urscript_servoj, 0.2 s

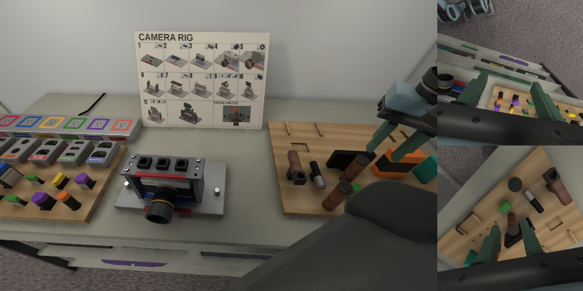R joints 127 105 -71 137 -73 107 -87, 272 -437 196, 3 0 -100, 85 53 2, 32. L joints 155 62 -93 125 -61 103 -139, 368 271 270, 0 0 -100, 42 91 0, 70. Torso joints 364. Base. Head -27 47. Camera 201 -36 465, 61 -31 -73, -45 -89 0
servoj([2.2210, 1.8239, -1.2417, 2.3944, -1.2655, 1.8705, -1.5172]) # right
rq_move(180) # right
servoj([2.6978, 1.0822, -1.6257, 2.1847, -1.0576, 1.7915, -2.4265]) # left
rq_move(93) # left
set_torso([0.364])
set_base([0.000, 0.000, 0.0000])
set_head([-0.4650, 0.8123])

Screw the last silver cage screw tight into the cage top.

servoj([2.1146, 2.0095, -1.2440, 2.3411, -1.3406, 1.8006, -1.9114]) # right
servoj([2.6962, 1.0825, -1.6269, 2.1855, -1.0595, 1.7909, -2.4268]) # left
